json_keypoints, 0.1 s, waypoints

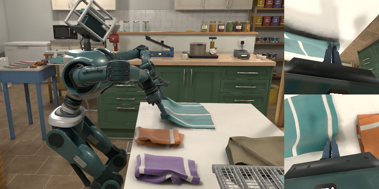R 443 -176 863, 48 -3 -88, -5 -100 0, 4. L 442 111 863, 48 2 -88, -3 100 0, 4. Base. Camera 393 -1391 1312, -5 96 -28, 100 5 0
{"right": {"points": [385.4, -172.4, 968.4, 443.4, -163.9, 863.0, 442.1, -187.9, 863.1]}, "left": {"points": [385.1, 108.8, 968.1, 442.0, 122.8, 862.6, 442.8, 98.5, 862.6]}, "base": [0.0, 0.0, 0.000]}

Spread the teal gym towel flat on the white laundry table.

{"right": {"points": [369.6, -172.4, 954.0, 431.6, -166.7, 851.0, 430.6, -186.6, 851.2]}, "left": {"points": [373.5, 108.3, 956.1, 430.0, 121.2, 850.5, 430.7, 99.2, 850.5]}, "base": [0.3, -0.3, 0.000]}
